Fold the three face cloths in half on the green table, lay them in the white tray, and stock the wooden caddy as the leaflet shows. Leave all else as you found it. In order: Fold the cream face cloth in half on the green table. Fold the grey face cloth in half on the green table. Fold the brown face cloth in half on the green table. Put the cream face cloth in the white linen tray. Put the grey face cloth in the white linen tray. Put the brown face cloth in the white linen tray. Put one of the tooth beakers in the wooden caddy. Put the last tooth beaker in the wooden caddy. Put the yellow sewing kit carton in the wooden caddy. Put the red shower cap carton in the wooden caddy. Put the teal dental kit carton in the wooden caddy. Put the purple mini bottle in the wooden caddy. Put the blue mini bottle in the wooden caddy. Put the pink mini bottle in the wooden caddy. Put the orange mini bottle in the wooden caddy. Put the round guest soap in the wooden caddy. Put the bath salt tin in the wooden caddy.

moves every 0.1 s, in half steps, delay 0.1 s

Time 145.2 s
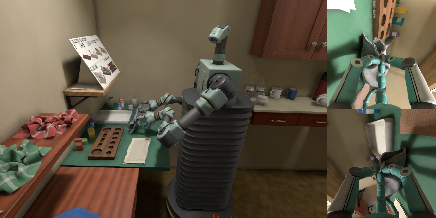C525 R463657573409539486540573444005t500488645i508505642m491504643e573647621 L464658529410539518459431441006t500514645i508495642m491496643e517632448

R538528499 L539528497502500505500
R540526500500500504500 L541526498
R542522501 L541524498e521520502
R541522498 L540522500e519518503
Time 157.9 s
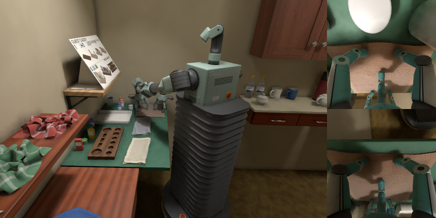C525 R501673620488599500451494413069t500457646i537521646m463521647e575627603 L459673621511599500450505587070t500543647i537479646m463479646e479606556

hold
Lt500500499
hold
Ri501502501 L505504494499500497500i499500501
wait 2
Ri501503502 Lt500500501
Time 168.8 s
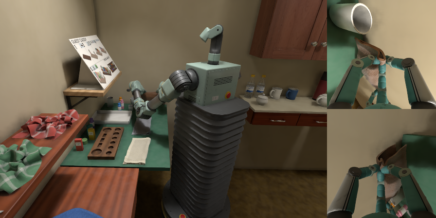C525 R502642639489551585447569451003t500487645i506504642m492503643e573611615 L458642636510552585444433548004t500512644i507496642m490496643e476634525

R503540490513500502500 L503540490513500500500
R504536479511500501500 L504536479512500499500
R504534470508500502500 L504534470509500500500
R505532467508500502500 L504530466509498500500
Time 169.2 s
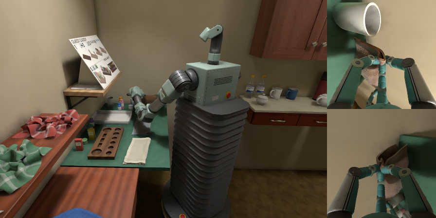C525 R502650636488544589446572457003t500487645i506504642m492503643e573615611 L458650634511545589443429542004t500512644i507496642m490497643e480640519

R505530464508500502500 L505530464509500500500
R505530464 L505530464507500499500
R505530464506500501500 L503530463507500499500e516520468
R505530464506500501500 L502530465507500499500e517520471
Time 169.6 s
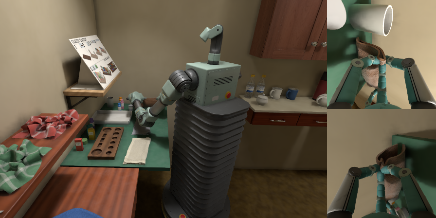C525 R502655631488541590446574460003t500487645i506504642m492503643e572620608 L458655629510541591443428539004t500512644i507496642m490497643e482643514

R503530463508500502500 L503530463507500499500e513518469
R504528462 L505528464e492506458
R504526462 L504524462504500500500e462488443
R505524460502500501500 L504522462e439472434
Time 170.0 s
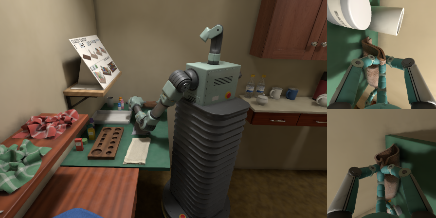C525 R502661625488537592445575462003t500487645i506504642m492503643e571624602 L458660623511538592443427537004t500512644i507496642m490497643e484646507

R504524462 L503522459e432464435
R504518466 L505518464e439462447
R503512472 L503514472e449466463
R504506484 L504506484e469476482
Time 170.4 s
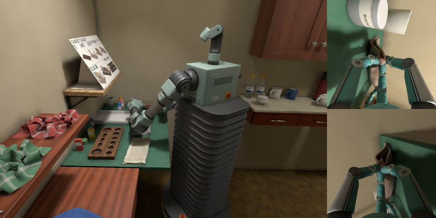C525 R502665619488537592445575463003t500487645i506504642m492503643e570629597 L458664616511537592443426536004t500512644i507496642m490497643e472640494

hold
R504498497
hold
hold
hold
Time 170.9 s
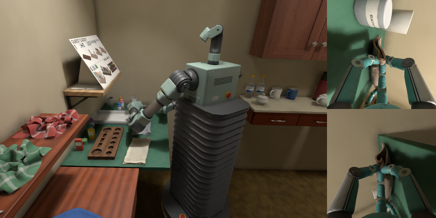C525 R502665618488537592445575463003t500487645i506504642m492503643e570629596 L458665615511537592443426536004t500512644i507496642m490497643e470638493

hold
hold
L504496502
hold
hold
L503496499
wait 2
Re489486508
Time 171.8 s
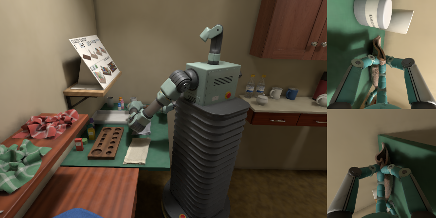C525 R502665618488537592445575463003t500487645i506504642m492503643e570629596 L458665616511537592443426536004t500512644i507496642m490497643e470639493

Re481470515
Re471454521
Re466446523
Re461442520
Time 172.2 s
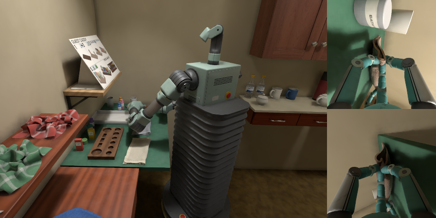C525 R502665618488537592445575463003t500487645i506504642m492503643e568626598 L458665616511537592443426536004t500512644i507496642m490497643e470638493

Re458438517
Re455434513
R503496499e452428507
Re451432500
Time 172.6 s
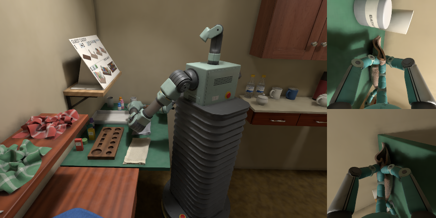C525 R502666618488537592445575463003t500487645i506504642m492503643e560613601 L458665616511537592443426536004t500512644i507496642m490497643e470638493

R504496497498502499500t500511493i489493492m513494491 L504496497498500499500t500491494i489507492m513505491
R504496496496502498500t500494499i507504501m495505500 L504496497496500498500t500507500i506497501m496495500
Rt500482501i520511504m482512503 L504496497t500518502i519489504m484488503
R503496495496502498500t500480502i523513504m479514504 L504496497497498496500t500520503i521488505m482487504
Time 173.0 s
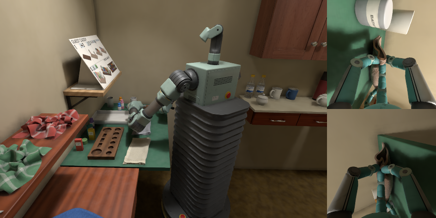C525 R502666617488538592445575462014t500482644i512507643m489506643e556608601 L458665615511538592442427537016t500519644i513493643m486493643e470638493

R503496495496502498500t500485502i518510503 L504496496497498496500t500515502i518489503m484490503
R504494493t500495501i508504501m492505501 L504496496496498496500t500506500i508495501m493496501
R504494493496500498500 L504496496t500501500i502499500
R504494493496500498500 L504496497495500497500t500499500
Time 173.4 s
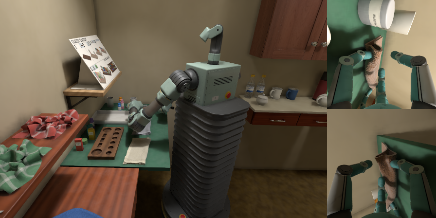C525 R502665617490539591446575462049t500467647i528516646m472516646e556607601 L458665615511540591440429538050t500533646i529483646m472484646e469638493

R503496495i499500500e492490498 L504496496i499501500
R503496495496502498500e493492496 L503496495495498497500
R503496490492502498500 L504498491492498498500
R503496486487500498500 L503498486487498498500
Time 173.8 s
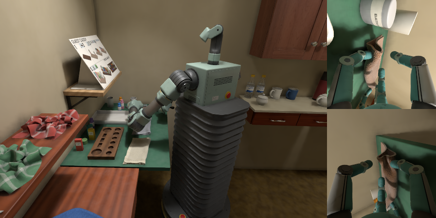C525 R502665616491542590446574460048t500468647i528516646m472516646e555606601 L458665614511542590439432540048t500532646i528484646m472484646e469637492

R503498477481500497500 L505498478480498499500
R504498470475500496500 L504498470474498498500
R505498467470500496500 L503498468470496498500
R504496466470500498500 L503496468470496498500
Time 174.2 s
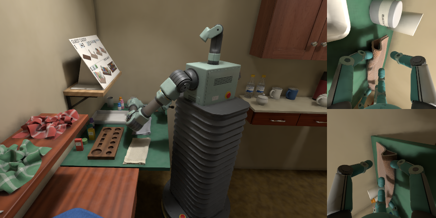C525 R502666611492554584448569451048t500468647i527516646m472516646e556604603 L458666610510554584438438548048t500532646i528484646m472484646e466634491

R505486473470500498500 L502484474470496498500
R503474481472500497500 L505472482471498499500
R504462488472500497500 L502460487470496501500
R503456490472500497500 L504456491470496501500
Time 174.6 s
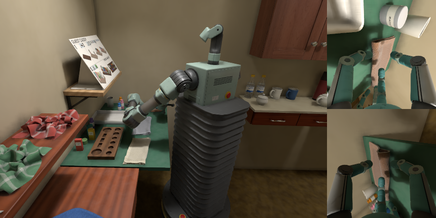C525 R502663607492567574449561439048t500468647i527516646m472516646e557600607 L458663606509567573436448556048t500532646i528484646m472484646e461629493

R502452492472500497500 L504452493471496499500
R504452493472500497500 L504454493471496499500
R504460493477500497500 L504458493476498499500
R504468496481500497500 L503468495482498500500
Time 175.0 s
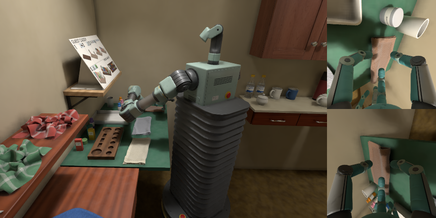C525 R502656606494578562450551430048t500468647i527516646m472516646e559594612 L458656604507578562434457562048t500532646i528484646m472484646e455622498

R503480495489500499500 L503480495488500501500
hold
L503494499
hold
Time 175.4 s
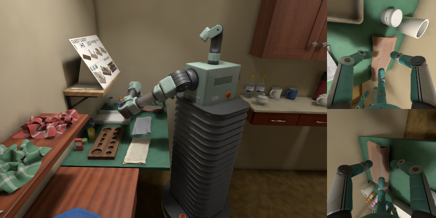C525 R502654605494581558450548428048t500468647i527516646m472516646e560592613 L458654603507582557434461564048t500532646i528484646m472484646e454619500

hold
hold
hold
L506496479496496498500t500506500i505497500m495497500
L508494453491490496500
